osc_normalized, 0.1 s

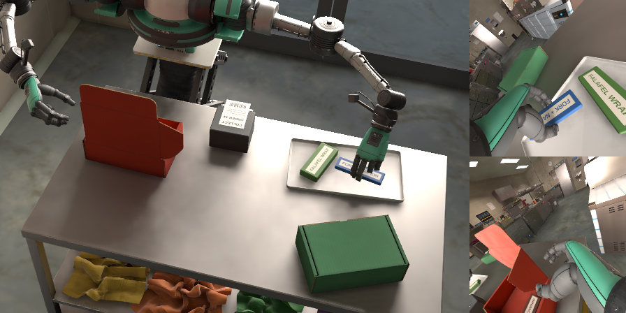R 573 -136 169, -11 90 -42, 99 12 0, 53, tips 15 13 124, 24 81 126, 6 81 125, -9 40 66, -21 40 60. L 443 696 63, 0 1 -100, -97 23 1, 40, tips 16 -19 124, 23 -74 125, 6 -73 125, -10 -40 61, -21 -40 55. Base. Camera 1796 602 1474, -67 -14 -73, -25 97 5

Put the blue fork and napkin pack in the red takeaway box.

[0.000, 0.000, 0.000, 0.000, 0.000, 0.000, -0.09, 0.000, 0.000, 0.000, 0.000, 0.000, 0.000, 0.000, 0.000, 0.000, 0.000, 0.000, 0.000, 0.000, 0.000, 0.000, 0.013, -0.073, 0.085, 0.001, -0.002, -0.089, 0.47, 0.000, 0.000, 0.000, 0.000, 0.000, 0.000, 0.000, 0.000, 0.000, 0.000, 0.000, 0.000, -0.001, -0.001, -0.008, 0.000, 0.000, 0.000]
